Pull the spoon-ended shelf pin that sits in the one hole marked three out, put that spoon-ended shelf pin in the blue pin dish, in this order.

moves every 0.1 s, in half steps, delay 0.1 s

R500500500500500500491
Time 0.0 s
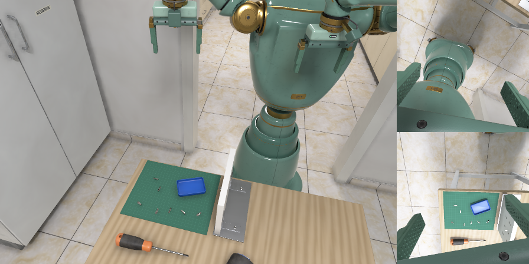C543 R487591428500600500600500501110e482541500 L589601424500600500400500499110e661550425

R505506488500494500500
R511518468500484500485 L501500502
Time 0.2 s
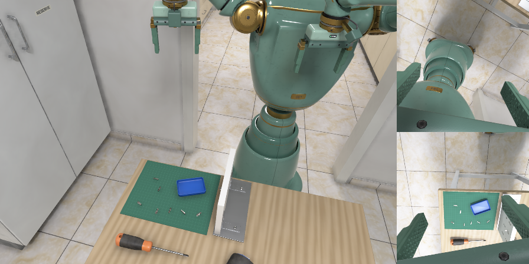C543 R487591428500600500600500501101e482541500 L589601424500600500400500499110e661550425

R517530445500474500500
R522540431500468500487
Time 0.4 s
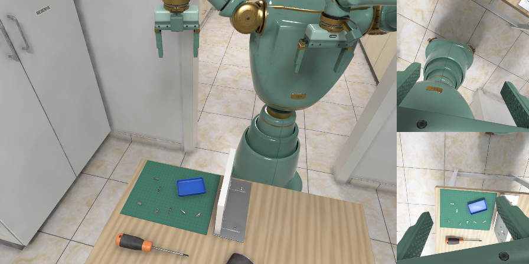C543 R489594422500600500599500511087e480543493 L589601424500600500400500499110e661550425

R523546426500464500500
R523548426498462501486
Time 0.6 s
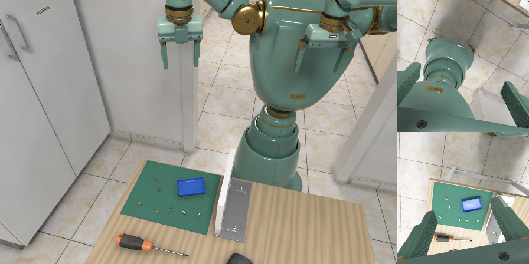C543 R492599414500600501597500524074e479545485 L589602424500600500400500499110e661550425

R523550429497462499500
R523552429497462499486
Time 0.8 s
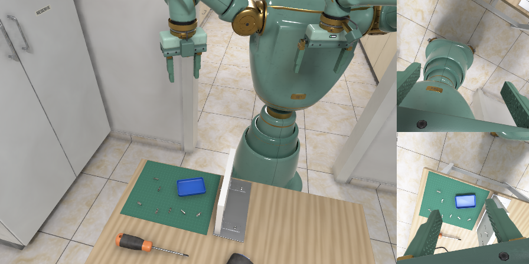C543 R494604407500600501593500537060e479546477 L589601424500600500400500499110e661550425

R524554428497462499500
R525554429498462501487
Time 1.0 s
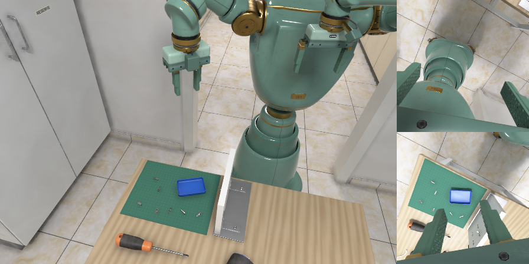C543 R496610399500600501587499549046e480548469 L589602424500600500400500499110e661550425

R526558431498462501500
R525558434497462499489
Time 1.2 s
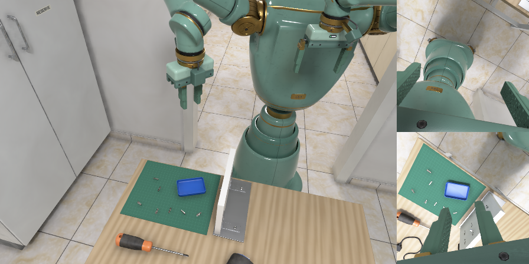C543 R499616392499600502579499561033e483550461 L589602424500600500400500499110e661550425

R523560435497462499500
R523562435497462499500
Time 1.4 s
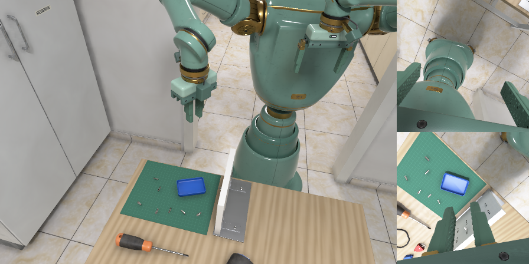C543 R501623385500600501570499571022e485553454 L589601424500600500400500499110e661550425

R525562438497462499500
R523564439496462500500
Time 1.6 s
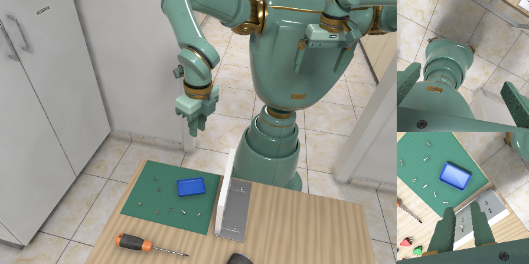C543 R504629379500600502560499580022e488557446 L589602424500600500400500499110e661550425

R524566441496464500500
R523566444498464501500
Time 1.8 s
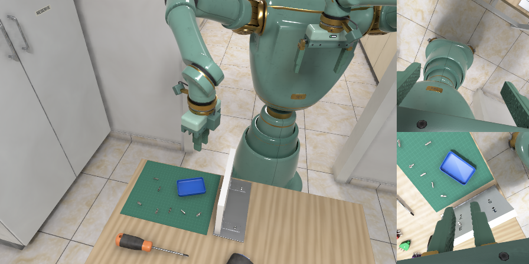C543 R506636372500600501549499587022e492561440 L589601424500600500400500499110e661550425

R522564449498464501500
R521556456498468501500
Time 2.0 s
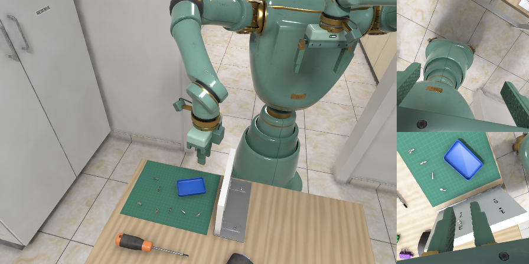C543 R508643367500600501537499593022e496566434 L589602424500600500400500499110e661550425

R515542468497476499500
R511528477497484499500
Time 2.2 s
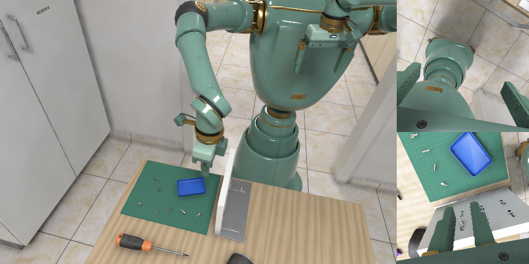C543 R510648363500600501529499596022e498570431 L589602424500600500400500499110e661550425

R505516488498492501500
R503506496498496501500
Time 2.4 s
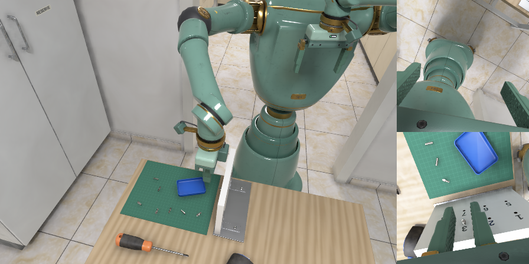C543 R511650362500600501525499597022e500572429 L589601424500600500400500499110e661550425

hold
R500498500
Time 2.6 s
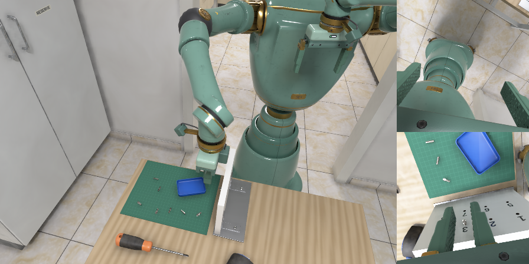C543 R511650362500600500525500597022e500572430 L589602424500600500400500499110e661550425

hold
R505508497
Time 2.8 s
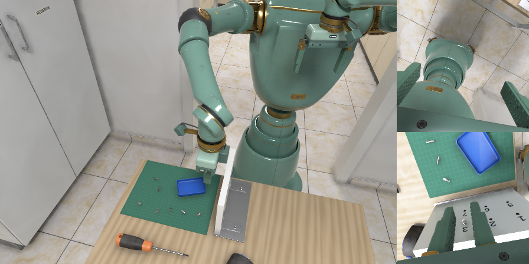C543 R511650362500600500525500597022e500572430 L589602424500600500400500499110e661550425

R514522493
R519530488
